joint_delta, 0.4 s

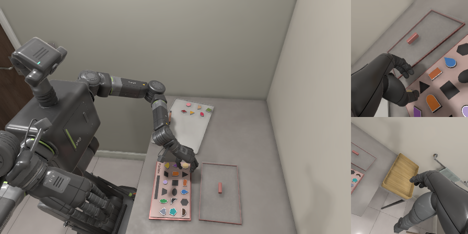R joints 126 74 -66 116 -81 110 -137, 313 -340 498, 0 0 -100, 100 0 0, 96, tips 15 -12 123, 21 106 124, 4 106 125, -13 107 122, -28 104 102. L joints 61 32 -80 106 29 -78 74, 480 77 63, 0 0 -100, -100 3 0, 37, tips 15 -21 124, 24 -73 126, 6 -72 126, -10 -40 64, -22 -39 56. Torso joints 346. Base. Camera 590 -538 1019, -17 70 -70, 98 19 -4

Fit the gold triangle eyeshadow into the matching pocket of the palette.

R500501500499500500498500 L503697499560582674339499t500500500i500500500m500500500r500500502l500500503 B500500500
